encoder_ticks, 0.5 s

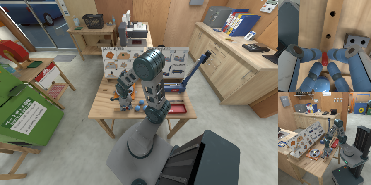R joints 87 -89 10 139 0 31 89, 328 -156 53, 0 0 -100, 5 -100 0, 22, tips 0 -21 157, 21 0 158, 0 21 158, -20 0 158. Torso joints 577. Base. Head -52 50. Camera -12 103 745, 40 -50 -77, -78 -62 0
3042,1033,2164,3625,2045,2403,3059,22,0,-21,157,21,0,158,0,21,158,-20,0,158,577,0,0,2048,1460,2618

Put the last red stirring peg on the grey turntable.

3042,1033,2164,3625,2045,2403,3059,0,0,-13,158,12,0,158,0,10,158,-9,0,158,577,0,0,2048,1462,2617
